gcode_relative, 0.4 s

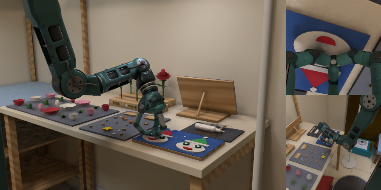R 427 -82 17, 0 0 -100, -1 100 0, 12, tips 0 -14 136, 12 7 136, -12 7 136. Base. Camera -219 -875 387, 59 78 -21, 79 -61 -2

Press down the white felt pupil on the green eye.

G91 G1 X-0.4 Y5.5 Z8.4 A0.0 B0.0 C0.0 S13.8
